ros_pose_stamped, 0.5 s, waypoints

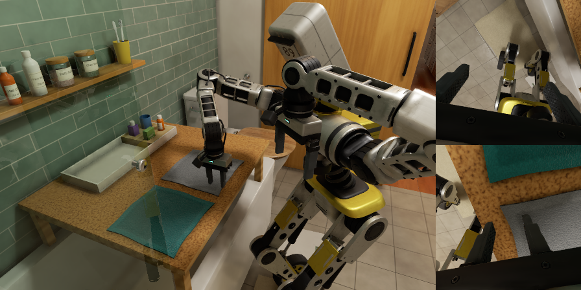R 344 -151 56, -3 -3 -100, 68 -74 0, 41. L 260 175 315, 0 0 -100, 0 -100 0, 110. Base. Camera 614 664 689, -29 -83 -49, -94 35 -4
right_pose: {position: {x: 0.3437, y: -0.1509, z: 0.0558}, orientation: {x: 0.931, y: 0.363, z: -0.021, w: 0.008}}
right_gripper: {position: 0.0406}
left_pose: {position: {x: 0.2598, y: 0.1752, z: 0.3146}, orientation: {x: -1.000, y: 0.000, z: -0.001, w: 0.000}}
left_gripper: {position: 0.1100}
base: {forward: 0.0000, left: 0.0000, turn_left: 0.000}

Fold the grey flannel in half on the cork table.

right_pose: {position: {x: 0.3474, y: -0.1490, z: 0.0175}, orientation: {x: 0.930, y: 0.367, z: -0.020, w: 0.008}}
left_pose: {position: {x: 0.2598, y: 0.1752, z: 0.3145}, orientation: {x: -1.000, y: 0.000, z: -0.001, w: 0.000}}
